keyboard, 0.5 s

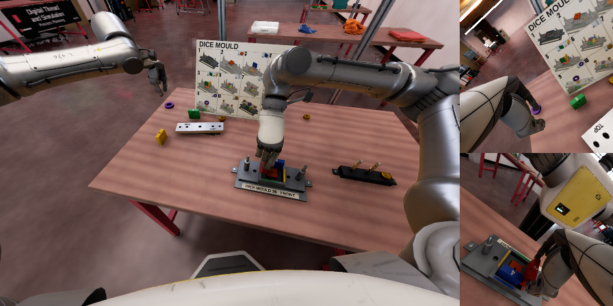R 116 374 287, -1 100 -1, -22 -2 -98, 31, tips 13 15 134, 16 77 135, 7 48 67, -11 46 60. L -273 314 596, 0 100 0, -11 0 -99, 11, tips 15 -32 134, 16 -70 135, 7 -47 81, -11 -44 71. Base. Camera 466, 0 77 64, 100 0 0

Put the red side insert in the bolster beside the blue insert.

R> d1 f20 x15
